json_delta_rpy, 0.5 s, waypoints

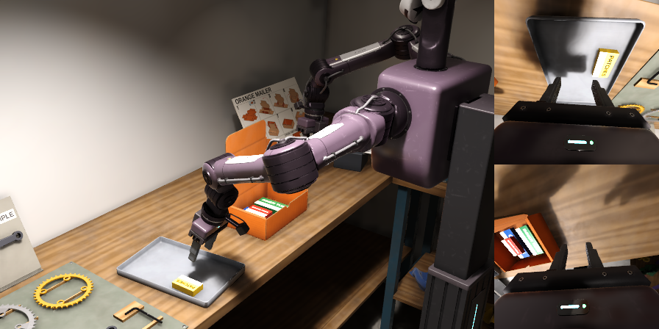R 535 -150 1006, -2 14 -99, -10 -99 -14, 35. L 401 466 937, 33 6 -94, -20 98 -1, 60. Base. Camera -602 1311 1770, 64 -65 -41, -71 -70 1

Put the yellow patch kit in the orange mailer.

{"right": {"position": {"x": 0.0, "y": 0.0, "z": -0.1}}, "left": {"position": {"x": -18.7, "y": 58.1, "z": -11.5}, "rotation": {"roll": 0.2, "pitch": 0.0, "yaw": 0.0}}, "base": {"forward": 0.0, "left": 0.1, "turn_left": 0.0}}
